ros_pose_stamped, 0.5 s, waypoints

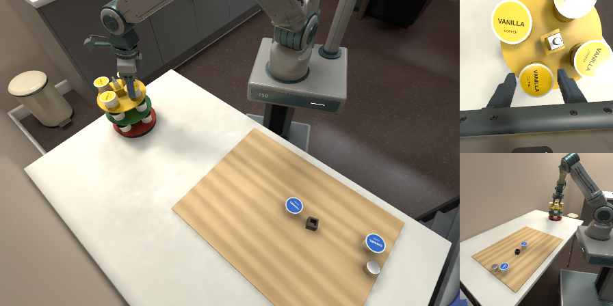R 349 -478 195, 10 -19 -98, -88 -48 0, 60. Base. Camera 862 5 743, -52 -16 -84, -26 97 -3
pose: {position: {x: 0.3492, y: -0.4780, z: 0.1946}, orientation: {x: 0.855, y: -0.508, z: 0.092, w: 0.054}}
gripper: {position: 0.0601}
base: {forward: 0.0000, left: 0.0000, turn_left: 0.000}

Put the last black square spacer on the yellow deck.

pose: {position: {x: 0.3672, y: -0.4046, z: 0.2184}, orientation: {x: 0.840, y: -0.528, z: 0.107, w: 0.063}}
gripper: {position: 0.0571}
